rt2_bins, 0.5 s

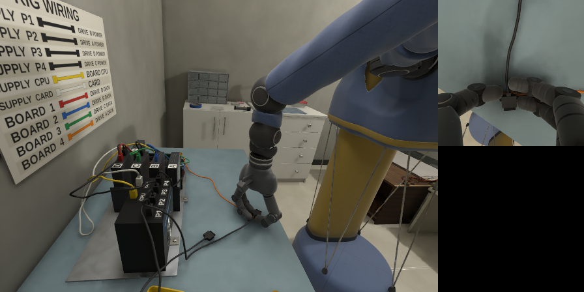R 349 -741 805, 4 2 -100, -78 -62 -4, 14, tips 0 -24 159, 15 5 160, -15 20 160. Base. Camera 787 -902 1231, -91 9 -41, 7 100 7

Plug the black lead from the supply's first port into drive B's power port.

0 128 128 128 128 128 128 252 128 133 127 128 127 126 128 124 127 128 128 128
